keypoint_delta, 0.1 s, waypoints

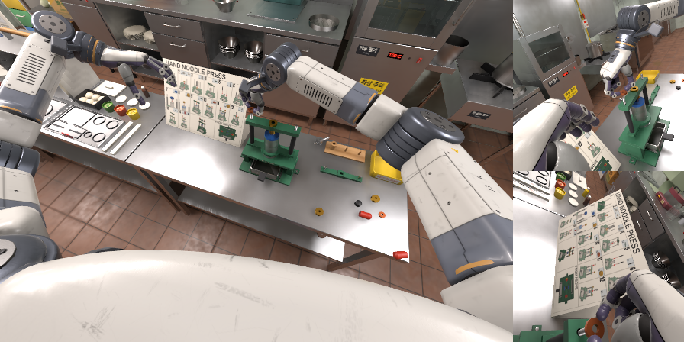R -16 454 528, 0 100 0, -64 0 77, 11, tips 17 26 107, 18 59 108, 6 45 64, -10 42 57, -22 42 52. L -290 361 500, 39 90 -21, -84 26 -47, 90, tips 15 6 124, 20 -99 125, 4 -99 125, -12 -99 121, -28 -99 105. Base. Head 9 58. Camera 1504, 0 85 53, 100 0 0

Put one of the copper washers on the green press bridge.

R499503504499500499505500492t499502499i501495499m500500500r501499500l500500500 L501500500495501497503500503t500500500i500499500m500501500l500501500 B500500500 E500500
